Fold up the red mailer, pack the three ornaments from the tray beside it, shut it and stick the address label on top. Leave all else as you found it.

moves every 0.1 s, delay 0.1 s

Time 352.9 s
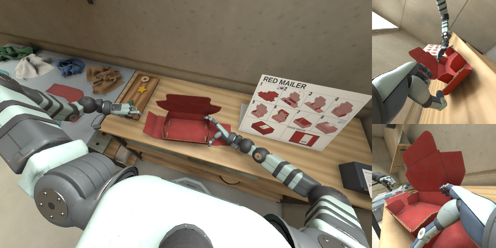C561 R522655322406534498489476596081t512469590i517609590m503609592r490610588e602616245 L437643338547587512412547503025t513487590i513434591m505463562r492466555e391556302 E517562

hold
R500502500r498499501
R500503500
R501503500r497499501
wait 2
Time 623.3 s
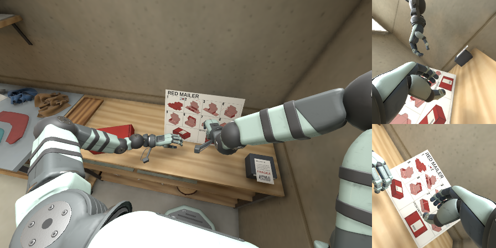C552 R521625333498597524490476597032t513520604i518565606m503564605r489564602e563529281 L486654333566575509426567489028t512480605i518440606m503440606r489441603e401583307 E514553

E394513
E371515
E363516
E370516
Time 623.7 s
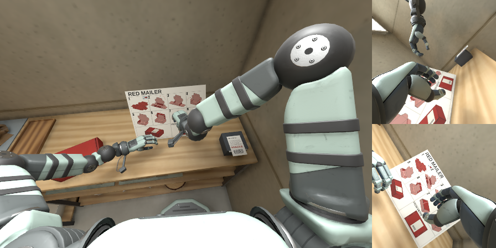C554 R482624336489597521455476586032t513520604i518565606m503564605r489564602e540528303 L450654323558575533435566463028t512480605i518440606m503440606r489441603e380582267 E492556

E392513
E427509
hold
hold
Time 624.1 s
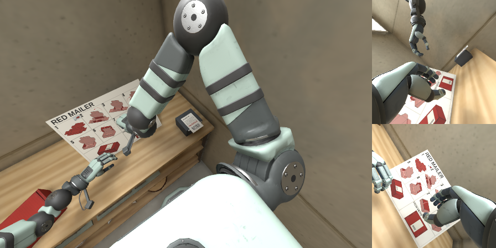C558 R435623318480597514420476555032t513520604i518565606m503564605r489564602e502527316 L413653291536575556461566437028t512480605i518440606m503440606r489441603e378581209 E464559

hold
hold
hold
hold
L504499501
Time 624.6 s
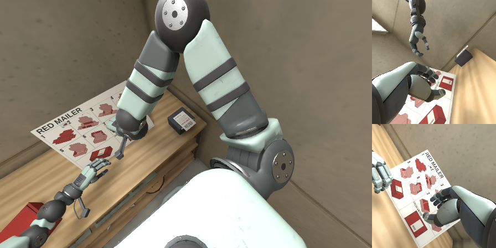C558 R430623314480597512417476550032t513520604i518565606m503564605r489564602e497527316 L410652286532575558464566434028t512480605i518440606m503440606r489441603e379581202 E461559

L515501506501500500500
L527503512502501499500
L539505517503501498500
L545505520503501498500
